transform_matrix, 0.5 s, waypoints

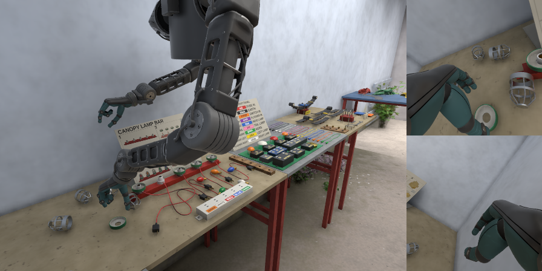R 318 -273 327, 57 10 -81, 80 15 58, 16, tips 15 25 125, 15 69 126, 7 44 74, -10 40 66. L 342 -36 78, -1 0 -100, -68 73 1, 77, tips 15 -1 125, 24 -92 126, 6 -93 126, -10 -40 66. Base. Camera 395 772 588, -43 -84 -32, -89 46 -2
right matrix: -0.179 0.800 0.573 0.318 0.984 0.150 0.098 -0.273 -0.008 0.581 -0.814 0.327; gripper: 0.016; thumb: 0.015 0.025 0.125; index: 0.015 0.069 0.126; middle: 0.007 0.044 0.074; ring: -0.010 0.040 0.066
left matrix: -0.731 -0.683 -0.014 0.342 -0.683 0.731 -0.004 -0.036 0.013 0.007 -1.000 0.078; gripper: 0.077; thumb: 0.015 -0.001 0.125; index: 0.024 -0.092 0.126; middle: 0.006 -0.093 0.126; ring: -0.010 -0.040 0.066
base: 0.000 0.000 0.000

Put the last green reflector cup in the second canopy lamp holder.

right matrix: -0.179 0.800 0.573 0.318 0.984 0.150 0.097 -0.273 -0.008 0.581 -0.814 0.327; thumb: 0.015 0.024 0.124; index: 0.015 0.068 0.125
left matrix: -0.706 -0.708 -0.012 0.365 -0.708 0.706 0.002 -0.008 0.007 0.010 -1.000 0.063; index: 0.024 -0.093 0.126
